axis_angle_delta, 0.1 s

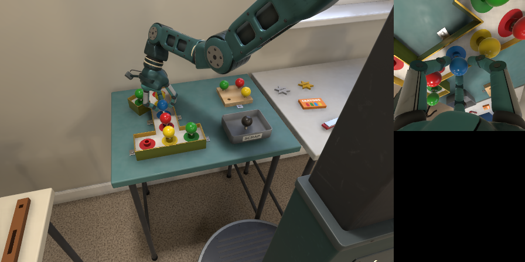R 492 265 81, 9 -15 -98, 49 -85 18, 40, tips 0 -28 152, 24 14 152, -25 15 152. Base. Camera -258 323 637, 71 -18 -68, -25 -97 -1

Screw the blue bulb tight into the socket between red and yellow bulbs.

position: 0.0 0.0 0.2; rotation: 0.00 0.00 1.00 26.5; gripper: 3.9; thumb: 0.0 0.0 0.0; index: 0.0 0.0 0.0; middle: 0.1 0.0 0.0
